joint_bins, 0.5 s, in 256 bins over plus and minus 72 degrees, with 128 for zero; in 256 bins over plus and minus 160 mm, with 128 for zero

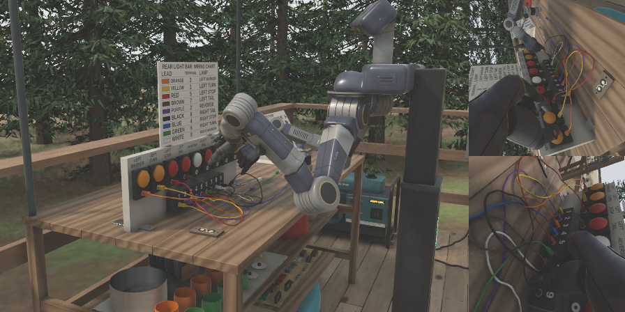R joints 31 40 -46 84 54 -71 -76, 585 -113 111, 50 -4 -87, 9 100 0, 0, tips 16 40 125, 17 51 126, 6 45 63, -10 43 56, -22 42 51. L joints 83 53 -30 91 95 -110 -108, 402 441 286, 71 0 -71, 1 100 0, 13, tips 15 -27 124, 15 -67 126, 6 -44 74, -10 -41 66, -21 -39 59. Torso joints 646. Base. Camera -224 1534 556, 45 -87 -20, -89 -46 0

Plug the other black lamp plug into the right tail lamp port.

136 118 128 147 105 125 154 0 128 128 128 128 128 128 128 128 128 128 128 128 128 128 128 128 128 128 128 128 128 128 34 128 128 128 128 128 128 128 128 128 128 128 128 128 128 128 128 128 128 128
